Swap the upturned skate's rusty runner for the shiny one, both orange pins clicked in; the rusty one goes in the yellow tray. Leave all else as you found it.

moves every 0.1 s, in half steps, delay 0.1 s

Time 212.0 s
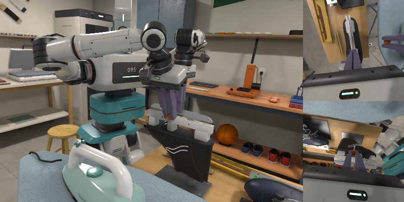C515 R517555408526590535419501559014e428510399 L528559435501600499440500420002e553491506

L499524502
L502526501
L502526501
L502524501
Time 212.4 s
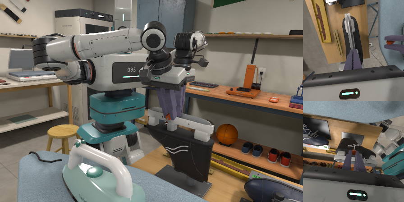C515 R517555408526590535419501559014e428510399 L528563435501600499440499420002e554492506

L502526501
hold
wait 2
L502514501
L500506500503500500512e492494497
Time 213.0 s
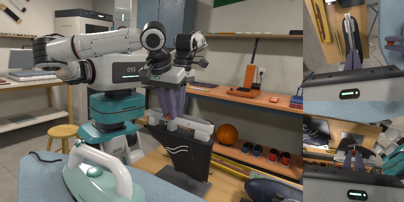C515 R517555408526590534419501559014e428510399 L528563435500600498440499420002e555493506

L500504500e492494497
hold
L500502500
L500496500500500500512
